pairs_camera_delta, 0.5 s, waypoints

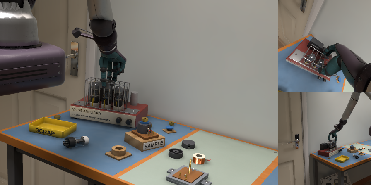R -109 -37 1391, -8 96 25, 30 -22 93, 48, tips 15 13 124, 24 76 125, 6 76 125, -11 43 56, -22 42 51. Camera 473, 7 -96 -26

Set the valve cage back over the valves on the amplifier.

position x=+0 y=+1 z=+0 grip=+22 thumb thumb_x=+0 thumb_y=-8 thumb_z=+0 index index_x=+0 index_y=+13 index_z=+0 middle middle_x=+0 middle_y=+13 middle_z=+0 ring ring_x=+0 ring_y=-2 ring_z=+4 little little_x=+0 little_y=-1 little_z=+4
